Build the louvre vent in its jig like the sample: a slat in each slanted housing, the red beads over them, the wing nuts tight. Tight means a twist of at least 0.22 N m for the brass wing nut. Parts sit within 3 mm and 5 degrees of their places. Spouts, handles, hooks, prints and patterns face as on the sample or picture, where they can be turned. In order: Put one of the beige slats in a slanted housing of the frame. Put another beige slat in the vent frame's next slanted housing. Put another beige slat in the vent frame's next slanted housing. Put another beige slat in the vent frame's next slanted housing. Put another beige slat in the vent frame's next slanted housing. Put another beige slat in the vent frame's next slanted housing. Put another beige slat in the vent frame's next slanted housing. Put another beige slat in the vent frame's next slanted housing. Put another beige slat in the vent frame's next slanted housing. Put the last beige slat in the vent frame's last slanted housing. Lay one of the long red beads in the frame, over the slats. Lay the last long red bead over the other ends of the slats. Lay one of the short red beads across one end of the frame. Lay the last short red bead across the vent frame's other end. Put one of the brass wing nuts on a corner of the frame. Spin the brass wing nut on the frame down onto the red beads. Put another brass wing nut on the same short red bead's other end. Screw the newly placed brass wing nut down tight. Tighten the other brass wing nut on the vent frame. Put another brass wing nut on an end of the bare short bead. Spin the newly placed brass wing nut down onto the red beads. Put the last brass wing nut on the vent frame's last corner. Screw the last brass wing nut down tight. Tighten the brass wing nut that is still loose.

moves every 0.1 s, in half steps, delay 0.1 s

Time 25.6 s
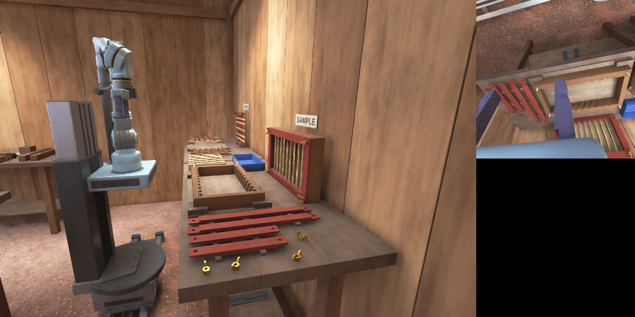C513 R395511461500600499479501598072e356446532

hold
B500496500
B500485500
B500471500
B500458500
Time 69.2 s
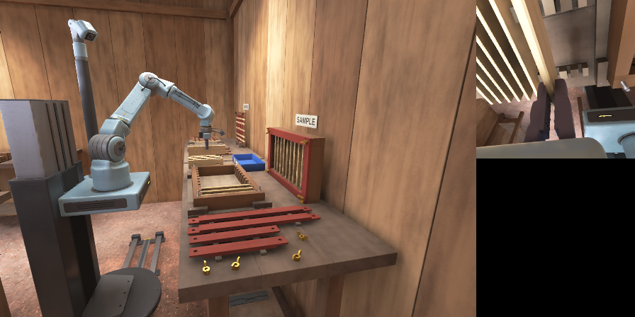C513 R455563569498600507523507403006e385473554

R533502398518500504500e561468426
R532504396518500504500
R533502398516500505500
R533502398516500503500
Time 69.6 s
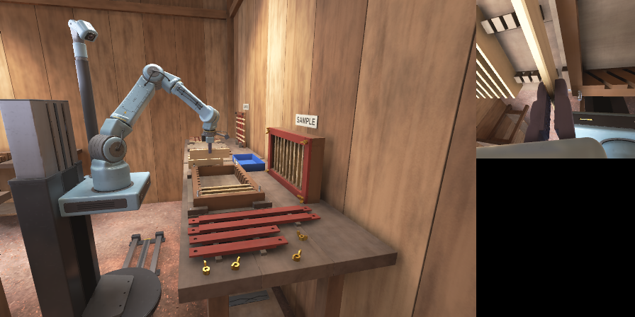C513 R462563546495598520522521405006e398467539

R533502398518500504500
R533502398518500504500
R534502395518500504500
R534502395516500505500
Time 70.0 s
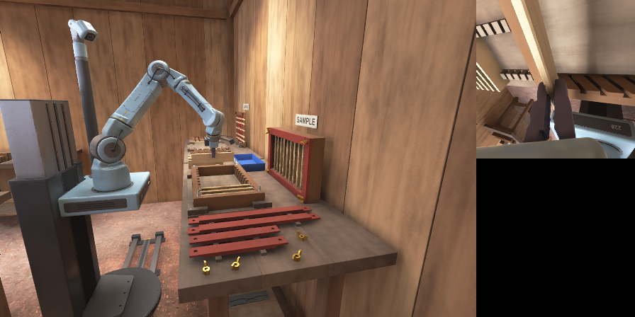C513 R469564524492594533521534408006e411466524

R533502398516500505500
R533502398518500502500
R532502396518500502500
R533502398516500505500
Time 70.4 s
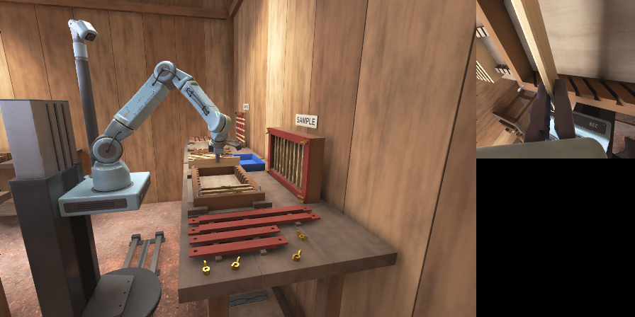C513 R477564501489588545520547414006e424469508

R534502395518500504500
R533504398518500504500
R530512407516500503500
R526524423514500504500
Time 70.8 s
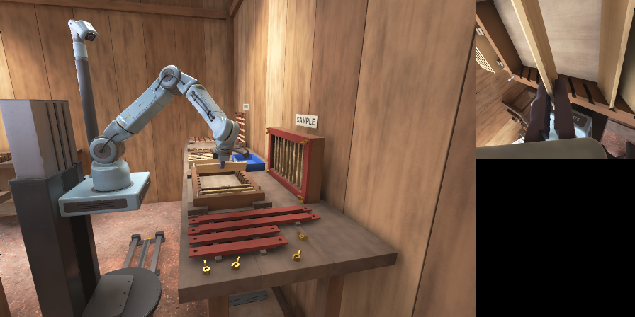C513 R483565478487581557518558421006e436477489

R515530459
R504530488
R499518504500500500500
hold
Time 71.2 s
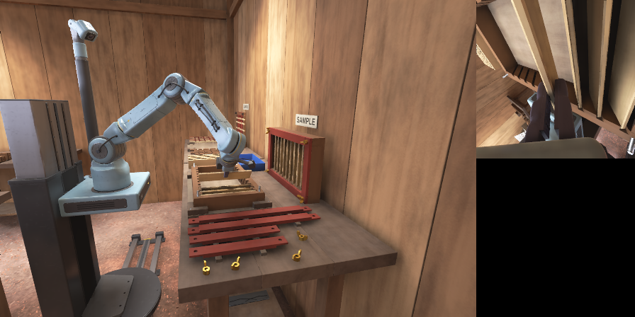C513 R487570467485577562517564425006e442485479

hold
hold
hold
hold
R498508507
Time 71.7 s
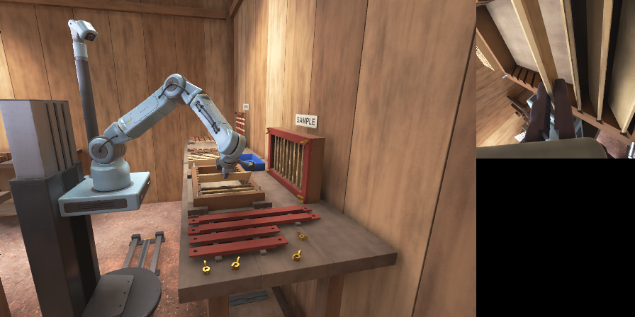C513 R487571468485577562517564425006e442486479

R496516514
R497520516
R495520516
R495526521
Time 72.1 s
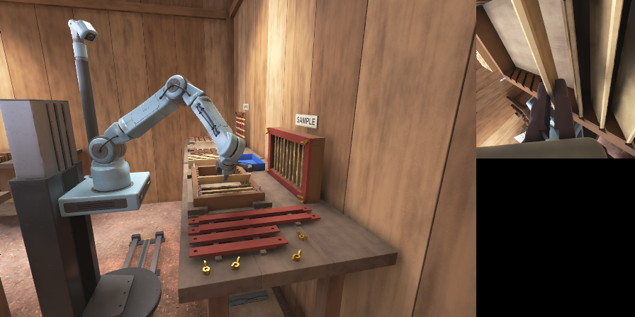C513 R486575471485577562517564425006e443487480

R495532527
R493536530
R493534528
R494530525
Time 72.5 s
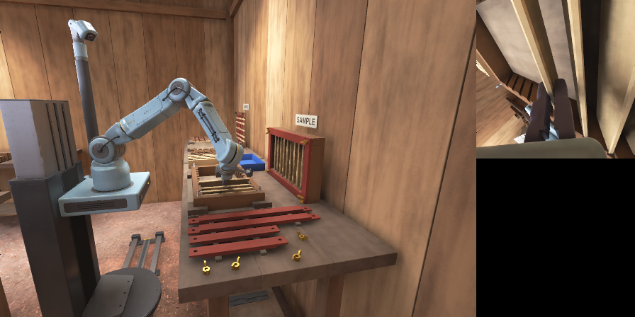C513 R485582476485577562517564425006e445489484

R496522518
R498512511
hold
R500500500
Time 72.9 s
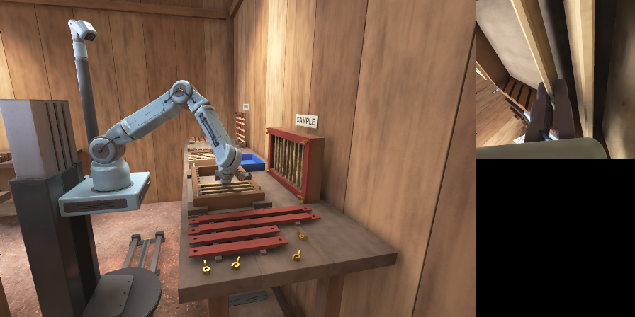C513 R484586480485577562517564425006e446491486

hold
R500500500502500499510
R500500500502500499508
R500500500500500500500
hold
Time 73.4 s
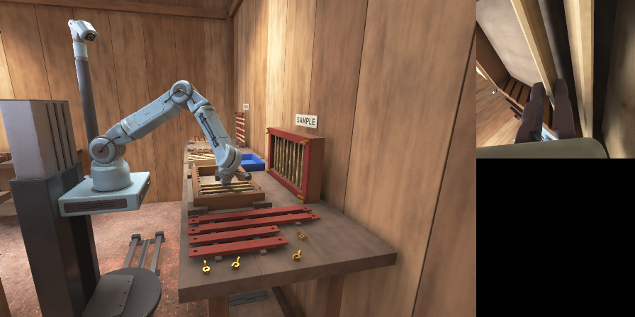C513 R484586480485576563517565426014e446491486

R499498498
R503490490
R505480479
R509460463
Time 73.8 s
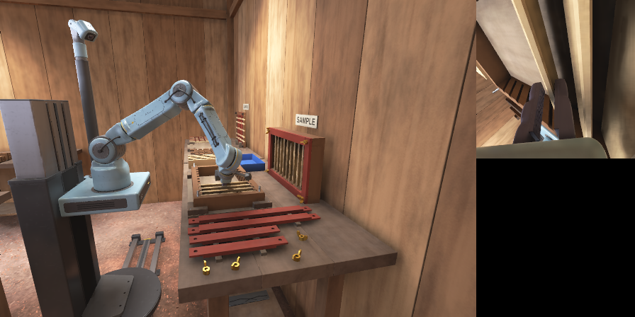C513 R485585479485577563517564425014e446491486

R507444459
R497444499495500498500
R484456546490500497500
R474474583487500498500
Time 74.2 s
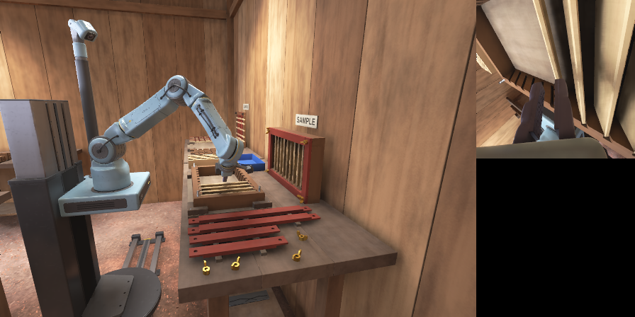C513 R485575474486578562518563424014e442485483

R469492595487500498500
R467498602489500498500
R467498600489500498500
R469498601487500498500
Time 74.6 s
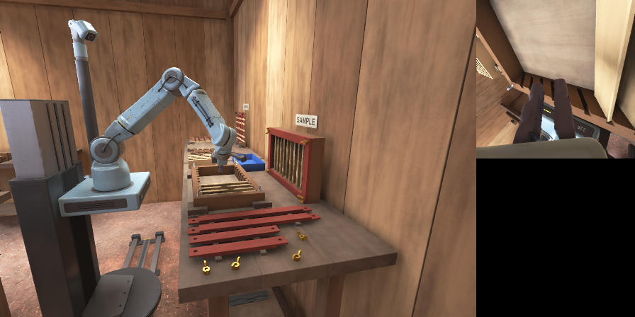C513 R479572493487583554519556419014e433476500

R469498601487500498500
R469498600489500498500
R467498600488500496500
R469498601488500496500
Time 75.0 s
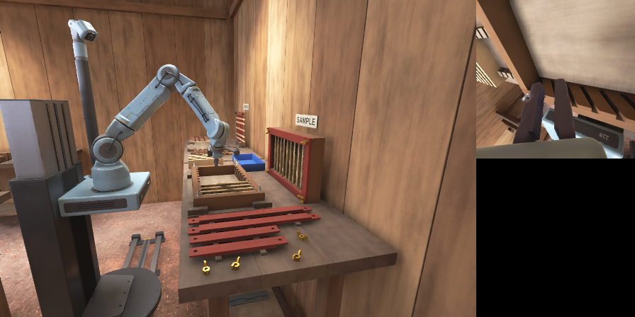C513 R472571516489588546520547414014e423471517

R469498601489500498500
R469498600489500498500
R467498600489500498500
R469496600489500498500
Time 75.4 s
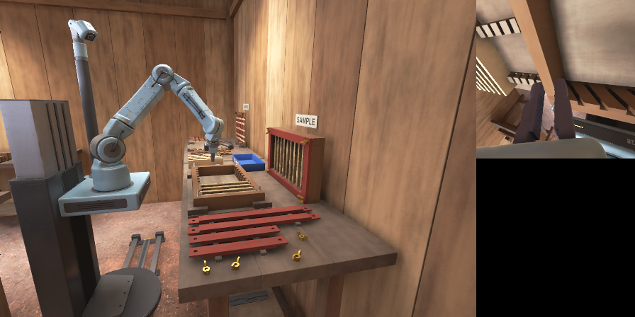C513 R466571538491592538521539410014e410469531

R471498601489500498500
R469498601488500496500
R469498601488500496500
R469500600487500498500
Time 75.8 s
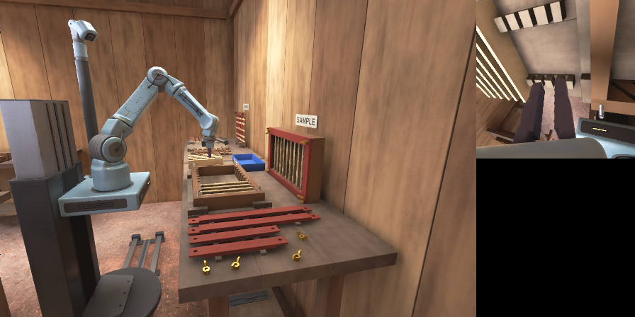C513 R459570560493595529521530407014e398470543

R469504600489500498500
R471512593489500498500
R474520583490500497500
R482520559493500498500
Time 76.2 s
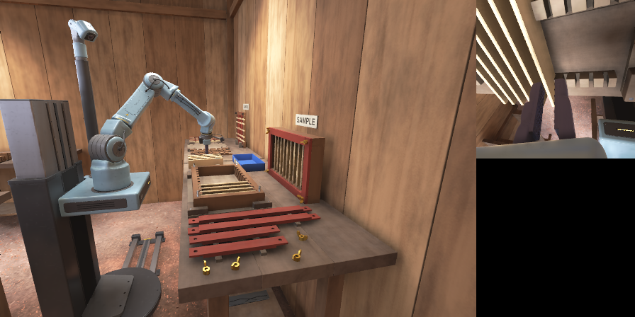C513 R452571581495598520522521405014e388476556

R489514536
R496506514
hold
R500500500
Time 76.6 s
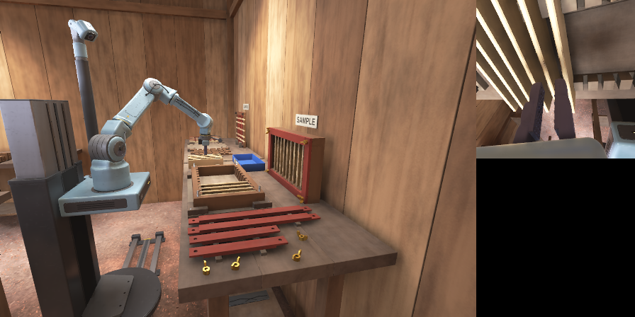C513 R449574590496598517522518404014e385481561

hold
R500502500497500499500
R501510496490500497500
R503518490484498497500
R504528486480498496500
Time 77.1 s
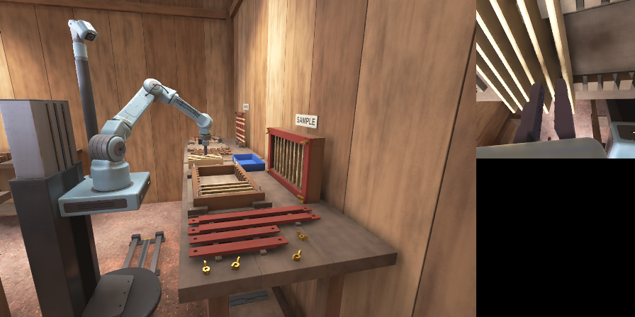C513 R449575590497599514522515404014e384482562

R505534484477500495500
R501536491484500495500
R499536498
R500528500
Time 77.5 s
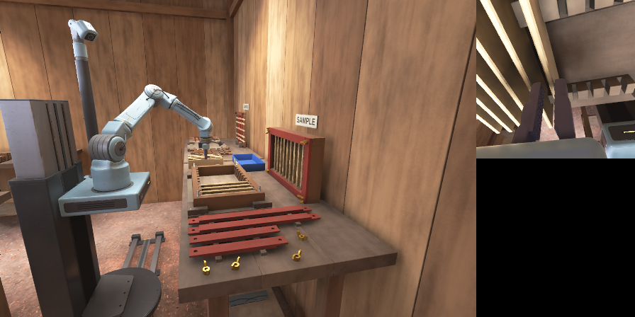C513 R450582588500600500523500403014e382489568

R499520504
R499510504
hold
R500500500
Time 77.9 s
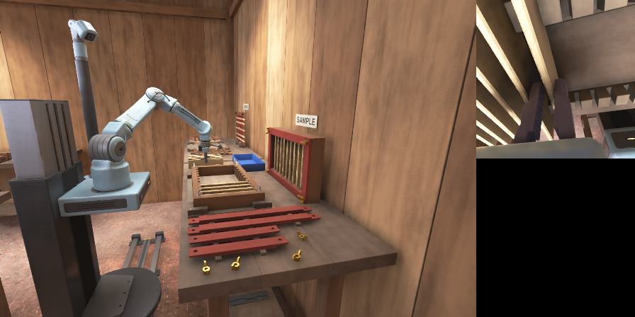C513 R450587588500600499523499403014e383492570

hold
hold
hold
R500500500500500500486
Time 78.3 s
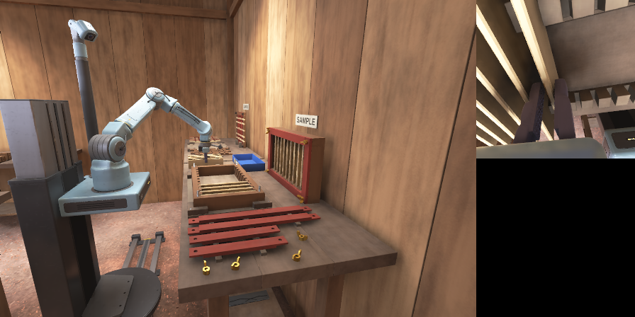C513 R450587588500600500523500403014e383492570

hold
hold
hold
R500492500
